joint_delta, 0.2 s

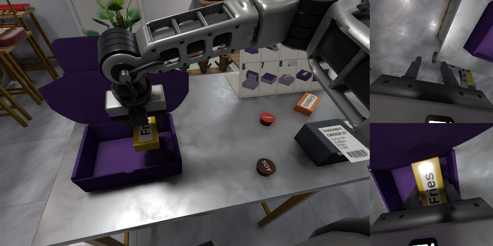R joints 102 16 -100 105 -95 81 -85, 419 -6 126, 24 -2 -97, -8 -100 0, 56. L joints 130 81 -121 129 -80 94 -134, 317 320 162, 0 0 -100, 0 -100 0, 50. Torso joints 364. Base. Camera 117 -23 438, 66 -20 -73, -28 -96 0

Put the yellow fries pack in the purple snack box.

R472496476498465477510494 B500500500
